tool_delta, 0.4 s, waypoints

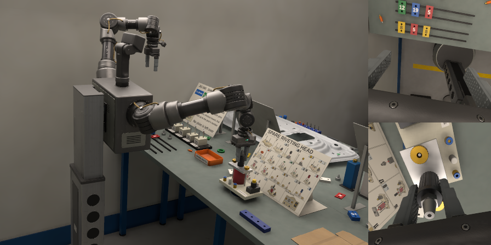R 337 795 1887, 0 100 0, -89 0 -46, 31. L -157 499 2482, 0 100 0, 47 0 -88, 110. Base. Camera 961, 2 32 95, 100 -7 0

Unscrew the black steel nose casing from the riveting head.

R500500500500500392494 L500500500 B500500500
